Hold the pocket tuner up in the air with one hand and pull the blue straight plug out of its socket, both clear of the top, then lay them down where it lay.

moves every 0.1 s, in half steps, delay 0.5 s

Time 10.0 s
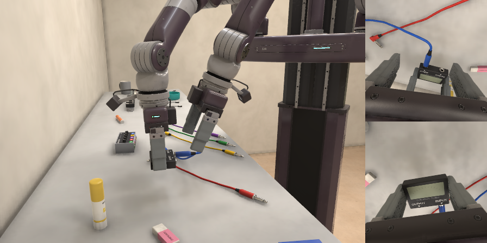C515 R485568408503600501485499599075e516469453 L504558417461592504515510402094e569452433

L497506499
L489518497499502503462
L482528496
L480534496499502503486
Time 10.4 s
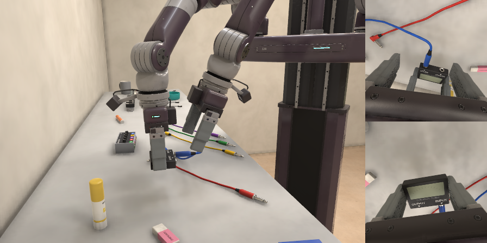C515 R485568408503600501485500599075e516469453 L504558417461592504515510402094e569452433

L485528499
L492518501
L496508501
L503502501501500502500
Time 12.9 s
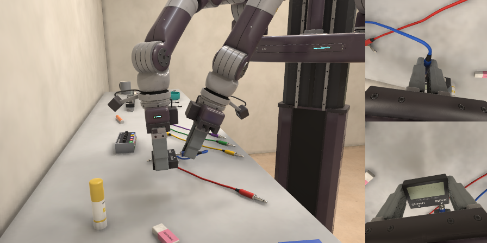C515 R486568408503600501485499599075e516469453 L505567417458591504514510401011e570460432

hold
hold
hold
hold
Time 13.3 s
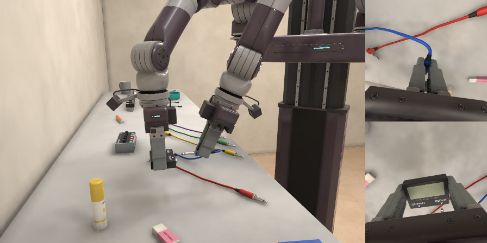C515 R485568408503600501485500599075e516469453 L510567418459591504513510401011e573459433

R503500501 L502498499
R500510500500496500500 L497508497497504499500
R497524499499490498500 L493522492493510498500
R496544499499482498500 L490542489491518499500
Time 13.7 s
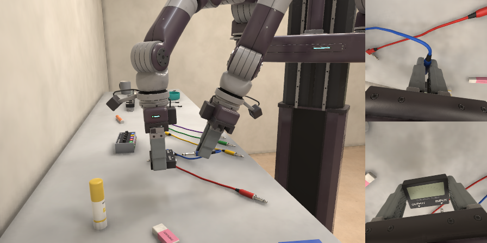C515 R485568408503600501485500599075e516469453 L510567417459591504513510401011e573459433

R494558500498478501500 L488556489489522497500
R496560499498480501500 L493558492489520497500
R497552499498486501500 L496552495491514499500
R501538502 L499536498
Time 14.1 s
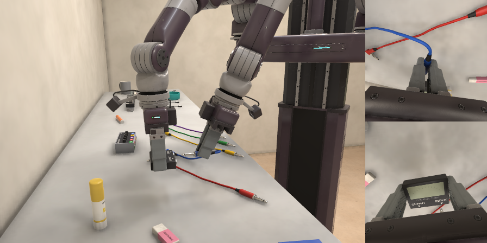C515 R485569408503600501482499598075e515473453 L510569417460592504511509401011e571461432

R503522503498498501500 L503522501
R503510501 L504510501499500503500
R503504501e501514502 L504506501
Re500504500
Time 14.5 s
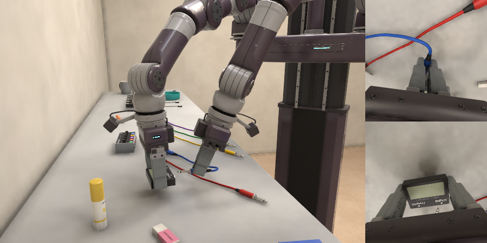C515 R483582407504600502469500595075e516489455 L507581415463593503497502400011e568474431

hold
hold
hold
R503500503500500500519 L503498501500500500512
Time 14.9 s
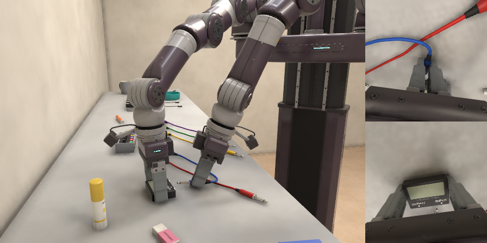C515 R483587407504600501467501594075e516495456 L507586414462593502495500400011e569478431

hold
hold
hold
R503490501 L503492501
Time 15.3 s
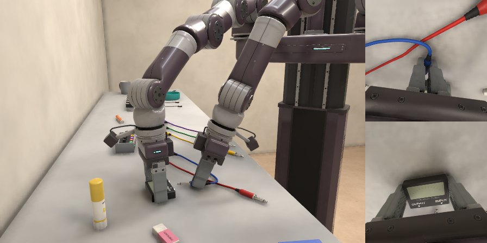C515 R483587407504600501467500594075e516494455 L507586414462593502495500400011e569478431

R503480501 L503478501
R503460503 L509456503500500500507
R503440509e487410487 L520432504
R503422516 L537420509500500500531
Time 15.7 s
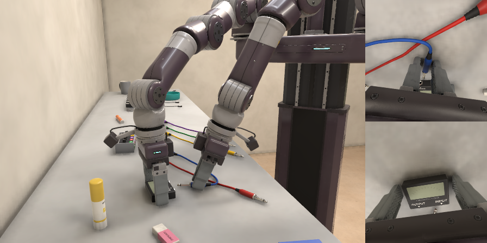C515 R483587407504600501467500594094e516495456 L507586414462593502495500400023e569478431

R504418526 L555422513
R504430530 L560438516499502498534
R501450529 L551460513
R501472521 L534480508
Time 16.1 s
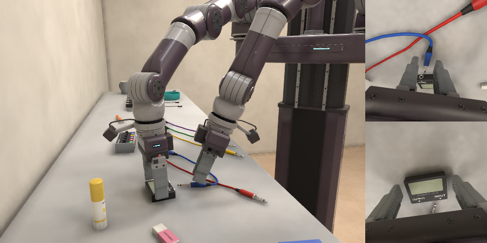C515 R483580408504600501467501594094e515483454 L509577415462593502496500400030e570469431

R501488508 L516494503502500499500
L504498501
hold
hold
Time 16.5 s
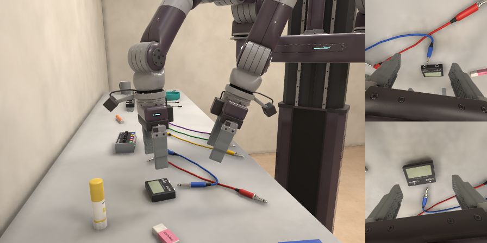C515 R484566414504600500467501594094e513463455 L520564417462592501495499400094e578454434

hold
hold
hold
hold
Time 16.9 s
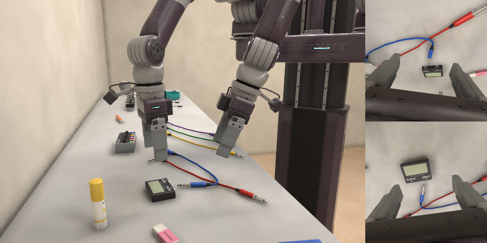C515 R483564414504600501467500594094e513461455 L521563418462593502495500400094e579453434

hold
hold
hold
hold
hold
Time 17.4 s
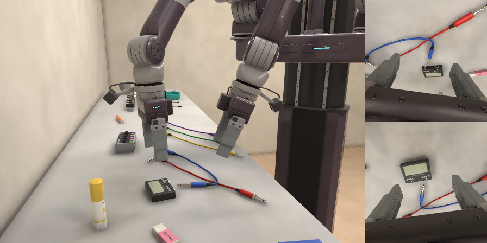C515 R483564414504600501467500594094e513461455 L521563418462593502495500400094e579453434

hold
hold
hold
hold
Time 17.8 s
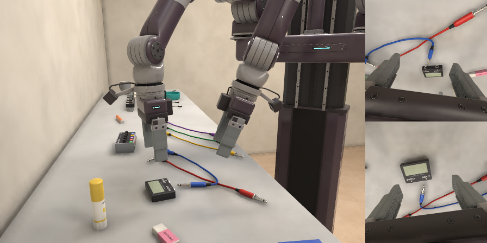C515 R483564414504600501467500594094e513461455 L521563418462593502495500400094e579453434

hold
hold
hold
hold
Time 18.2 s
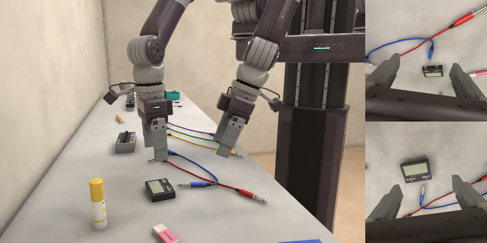C515 R483564414504600501467500594094e513461455 L521563418462593502495500400094e579453434

done
